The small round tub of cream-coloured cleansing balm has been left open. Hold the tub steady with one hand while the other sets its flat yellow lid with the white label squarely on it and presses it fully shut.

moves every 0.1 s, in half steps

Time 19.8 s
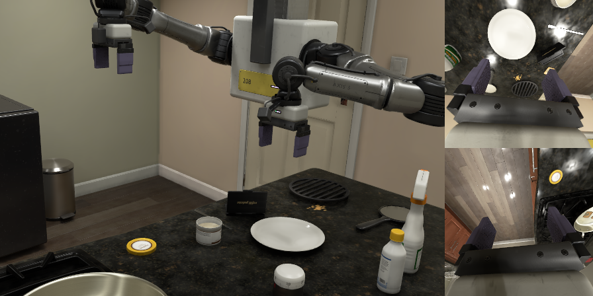C518 R433550557500600500570500428094e433517637 L539588528500600500430500571094e620553522

hold
B500503494
B500510480
B500519462
B499526447
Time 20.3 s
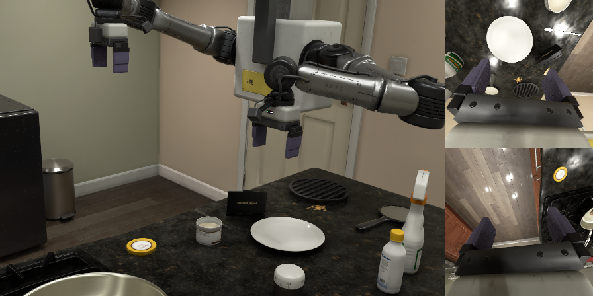C518 R430550562500600500564500423094e435517641 L533588526500600500436500576094e615553516

B498530438
B497530438
B497526446
B497519460
B497510479
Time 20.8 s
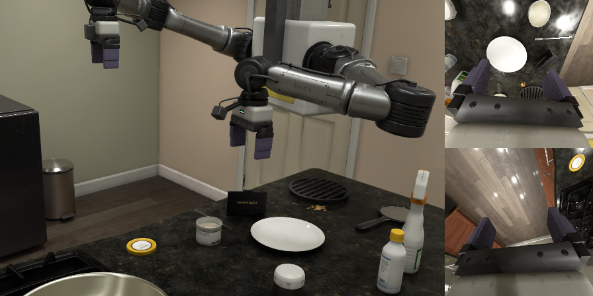C518 R424550577500600500549500413094e444517655 L519588522500600500450500587094e596553496

hold
hold
hold
hold
hold
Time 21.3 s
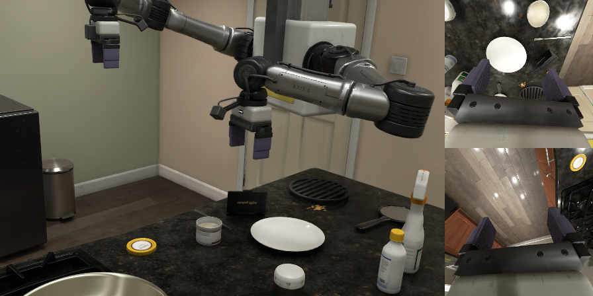C518 R424550578500600500548500413094e445517656 L518588523500600500451500587094e595553496

hold
R509508494499506496487 L491504498500506500494
R522520488498512492500 L481510496500512500500
R539536478495518487500 L466516492500522500500
R551546470494524481500 L453520489500528500500
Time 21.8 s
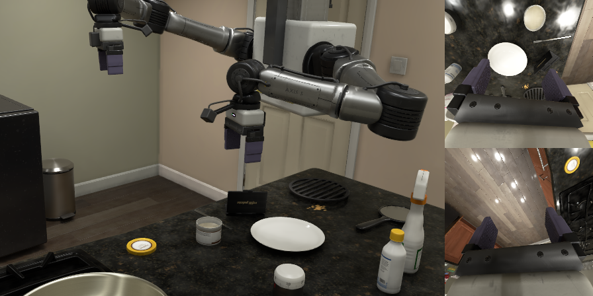C518 R430555574507600498539495408082e444520655 L513591522500600500462500592091e591555495

R558552464494530479500 L447524488500532500500
R560554464494530479500 L447524488500534500500
R562554464494530477500e497534493 L447526488500534500500
R562554464494530477500 L447526488498534502500
R560552462494532477500 L447526488498532502500
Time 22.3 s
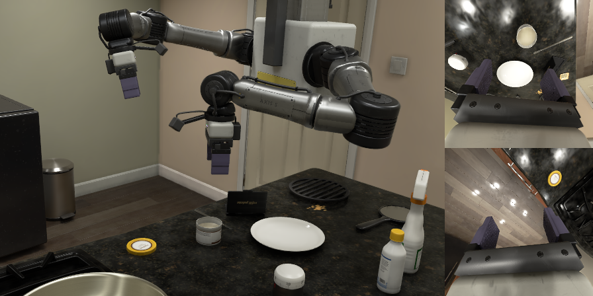C518 R446569565525596488510485402081e443529652 L499597518500600500491500600088e579559496

R560554462492530477500 L447524488500532500500
R560554464492530477500 L447524488500534500500
R558554464494530477500 L447524488500534500500
R558554462494532477500 L449526487498534500500
R560552462494532479500e502540491 L447526488498534500500e453506511
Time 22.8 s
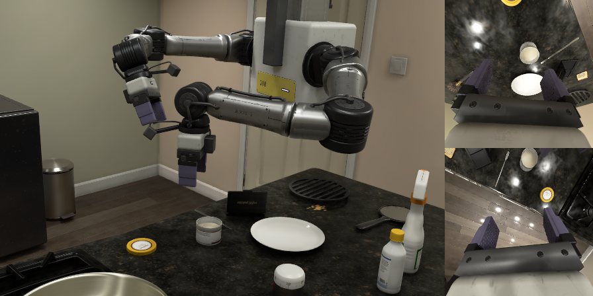C518 R461583555538588473478480404081e443542649 L485604515500600500522500598088e566563498

R560552462494530479500e504538491 L447524488500534502500e453502511
R558552462492530477500e506544487 L446524486500532502500
R558554462492530477500e506548491 L446526486500532500500
R558552464494530477500e508542490 L449526487498532500500
R556554463494530479500e511544486 L451532489498534500500
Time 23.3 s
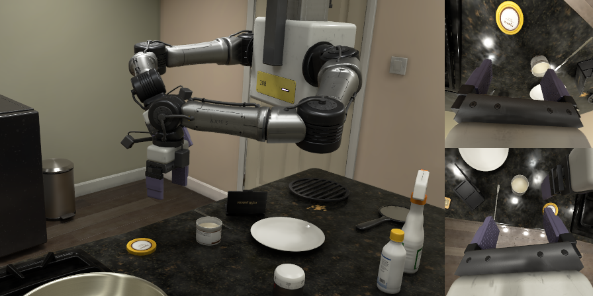C518 R477597545546578456449482416081e444553646 L471611512500600500550500587088e554565501

R556554461494532479500 L453532489500534502500
R552558464494532477500 L457540490500534500500
R549560466492530477500 L462544491498534500500
R541566470492530479500 L468550494498534500500
R535570471494530479500 L473552495500532502500
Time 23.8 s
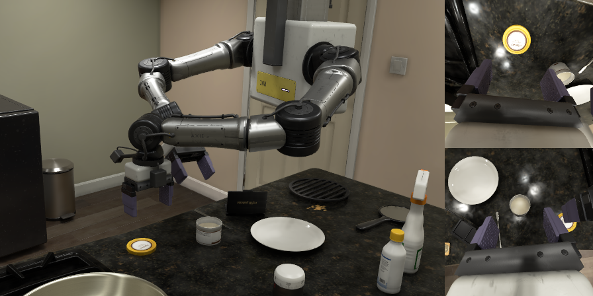C518 R489613536545565439425490434081e449566642 L461623509500600500574500567088e543569507

R527572472494530479500e524548485 L481556496500532500500
R522570475494528479500e524544487 L487554496500532500500
R511558484495524485500e519536492 L493544497500524500500
R506540491496516489500e513528495 L498530498500516500500
R501520496e506512499 L498514500498508502500
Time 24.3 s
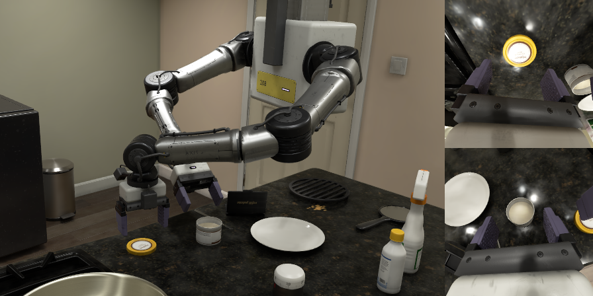C518 R493627531541556428413500450081e454576640 L459633509501600500587499550088e539573511

R500506498500502498500e502504500
L500500500500500500500
hold
R500500500
R500502500 L500500500
R501510496496500499500 L500508500
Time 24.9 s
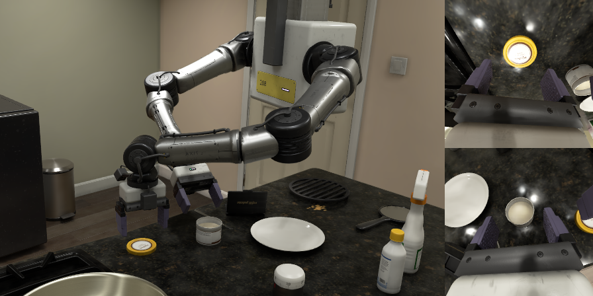C518 R493628531541556428413500451081e455577640 L459634509500600500587500549088e539574511

R505520493491500496500 L500518500
R510538488486500492500 L502536502
R511550482482500489500 L502548502
R511552482482500489500 L502548500
R508546486484502491500 L500538500
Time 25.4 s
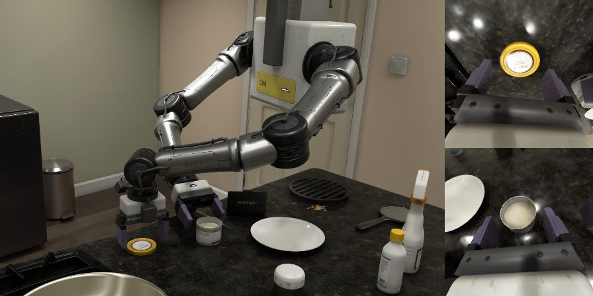C518 R495637528544545422413500451081e465597642 L459642509500600500587500549088e538578513

R502532491 L500526500
R503522495 L498516500
R501508496498500500500 L500508498
hold
hold
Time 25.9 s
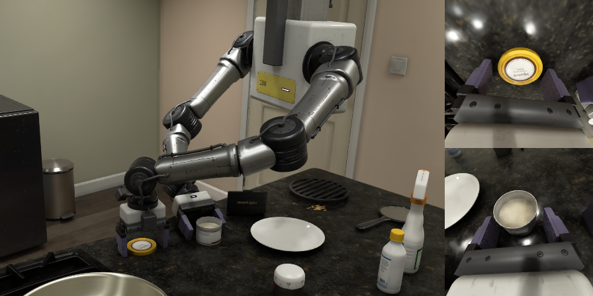C518 R496643526545539419413500451081e472604642 L459647509500600500587500549088e538580514

R500500500500500500477 L500500500500500500471
hold
R500502500 L500502500
hold
hold
hold
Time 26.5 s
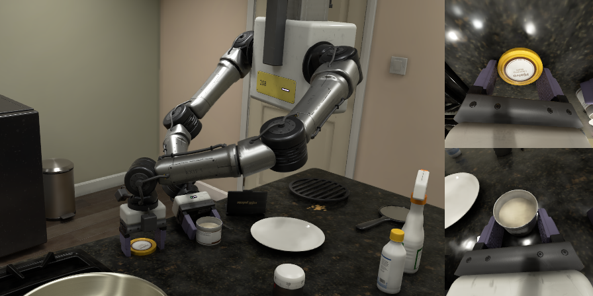C518 R496643526545539419413500451062e472605642 L459647509500600500587500549072e538580514

hold
hold
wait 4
L504488501
L509474502
L517452503
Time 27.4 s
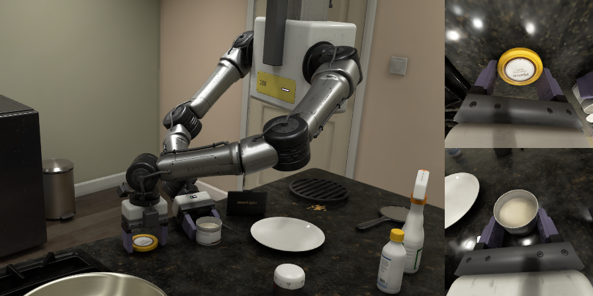C518 R496643526545539419413500451061e472605642 L460645509500600500587500549071e539579513

L525438501502500502500
L539434480505500503500e552466462
L552444464507500503500e562464460
L572468474509500502500
L586488502509500502500
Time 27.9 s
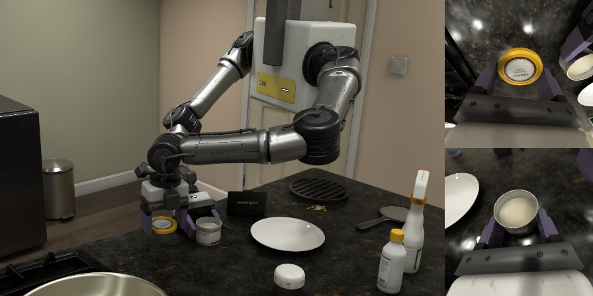C518 R496643526545539419413500451061e472605642 L471631504497600504587501549071e553572503

L592502535509500502500
L588502554507500503500
L578502558505500503500
L569504554
L553506543
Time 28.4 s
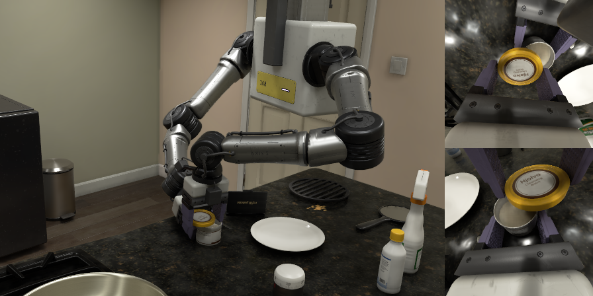C518 R496643526545539419413500451061e472605642 L495631517495600508587501549071e575571498

L535510532502500500500
L518512521
L509514513
L501508506
hold
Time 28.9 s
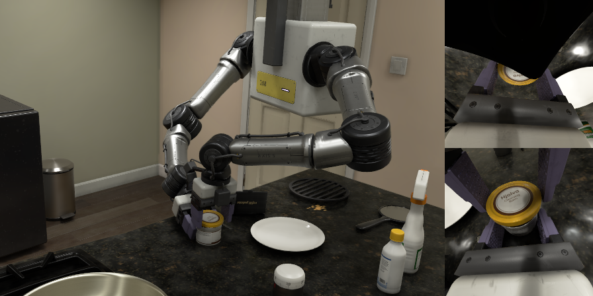C518 R496643526545539419413500451061e472605642 L498634522495599509587500549071e579572498

L500500500
L500500500
hold
L500506500
L500510500
L498508502
L497502505
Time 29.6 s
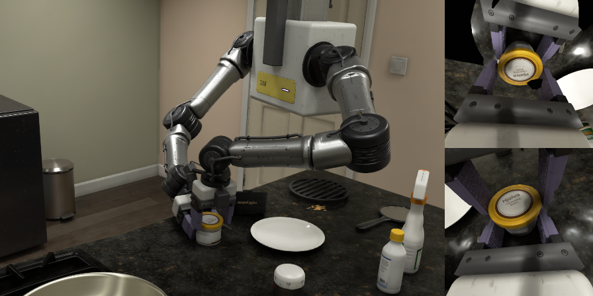C518 R496643526545539419413500451061e472605642 L498635522495599509587500549071e578573499

L497502505495500497500
L498502502491500496500
L500504502489500494500
L502504500489500494500
L502508500493500495500
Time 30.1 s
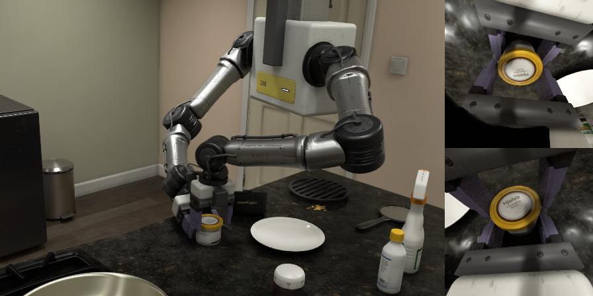C518 R496643526545539419413500451061e472605642 L498636522499600501587500549071e576573499

L502512500
L504516499
L504522501
L504524501
L507528503e498506502
Le498502500
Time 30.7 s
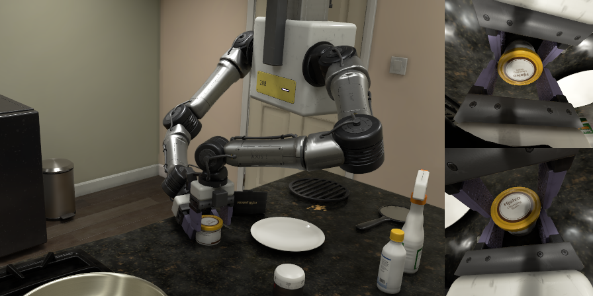C518 R496643526545539420413500451061e472605642 L498637522499600500587500549071e575573499

L507530503
hold
hold
L504520501
L502512502
L502508500
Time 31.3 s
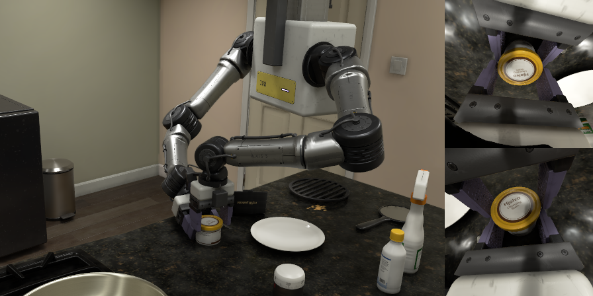C518 R496643526545539420413500451061e472605642 L498637522500600500587500549071e575573499

R500500500500500500520 L500504500500500500510
hold
hold
hold
hold
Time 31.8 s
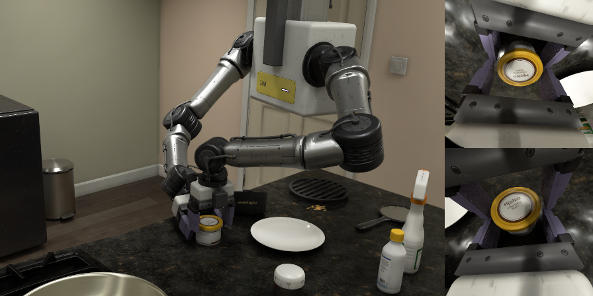C518 R496643526545539420413500451081e472605642 L498637522500600500587500549081e575573499

hold
R500500502 L500498500
R496496509 L502486500
R489488518 L502470498
R482472532 L504446491
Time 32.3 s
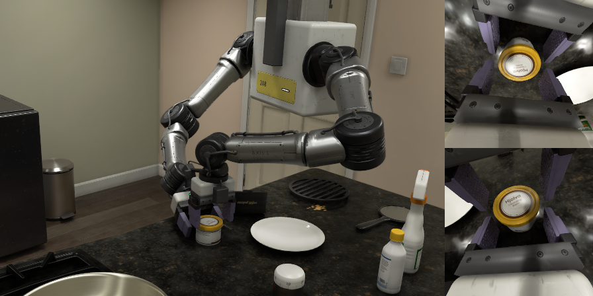C518 R495641529545539420413500451081e469604644 L499633522500600500587500549081e575572498

R477458541 L509428482
R475446541 L515422471
R480444534e443448529 L519430464
R488454525e457454518 L518448468
R493470516e474470513 L512466475
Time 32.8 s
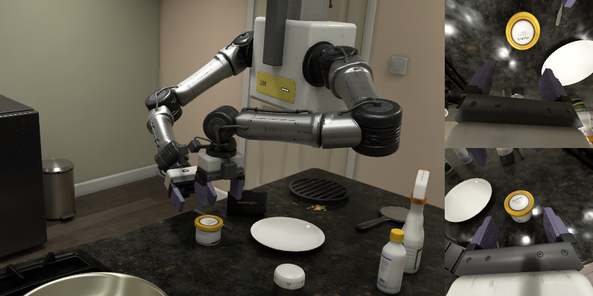C518 R490629537545539419413500451081e455593653 L503616514499600500587500549081e582563496

R498486509e489490506 L508486488
Re496498503
hold
hold
hold
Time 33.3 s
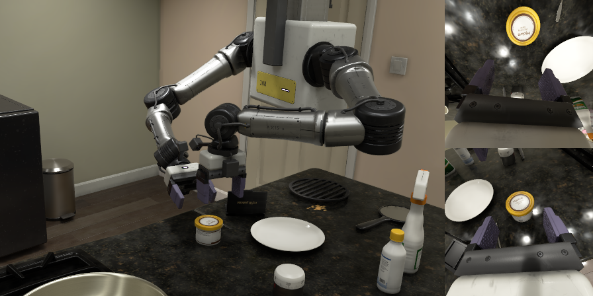C518 R490628538545539420413500451081e454592654 L503614513500600500587500549081e583563496

hold
hold
hold
hold
hold
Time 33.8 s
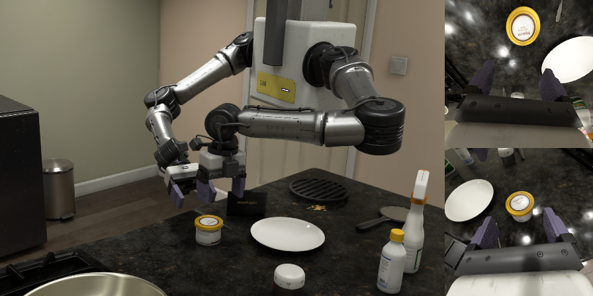C518 R490628538545539420413500451081e454592654 L503614513500600500587500549081e583563496

done
